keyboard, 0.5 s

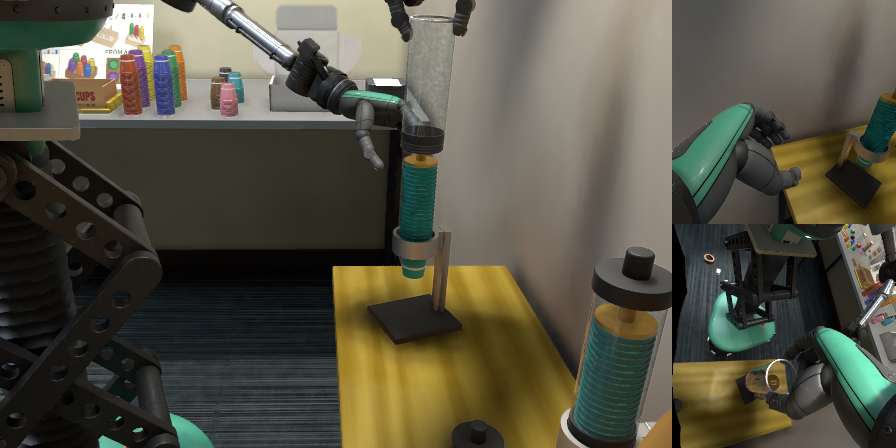R 99 68 676, 10 99 -12, -85 15 50, 26, tips 16 18 124, 17 74 125, 6 45 63, -10 43 56, -22 42 50. L 94 284 916, 22 72 -66, -96 28 -2, 41, tips 15 -19 124, 21 -75 125, 4 -75 125, -12 -76 122, -27 -78 109. Camera 456, 1 39 92, 100 -1 0

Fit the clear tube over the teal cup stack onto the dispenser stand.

R> d3 f3 w48 i1 q18 x15 L> x1
